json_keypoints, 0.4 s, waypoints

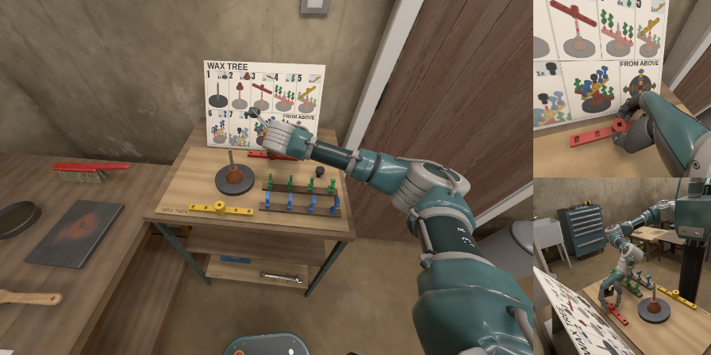R 667 -75 908, 33 31 -89, 69 -72 0, 24, tips 15 28 124, 24 67 125, 6 67 125, -10 40 66, -21 39 60. Camera 132 -9 1375, 66 -5 -75, -8 -100 0
{"arm": {"points": [628.1, -112.5, 1014.9, 652.1, -59.4, 907.8, 682.7, -91.0, 908.0], "thumb": [14.9, 27.6, 123.9], "index": [23.8, 66.6, 125.2], "middle": [6.3, 66.6, 124.9], "ring": [-9.8, 40.2, 65.8], "little": [-21.4, 39.0, 59.7]}}

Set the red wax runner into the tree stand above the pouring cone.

{"arm": {"points": [626.8, -113.0, 1029.6, 657.1, -65.3, 922.9, 675.5, -84.3, 922.9], "thumb": [17.0, 42.8, 120.1], "index": [22.5, 58.5, 122.7], "middle": [5.5, 58.7, 121.6], "ring": [-9.7, 40.2, 60.7], "little": [-20.3, 39.6, 55.7]}}
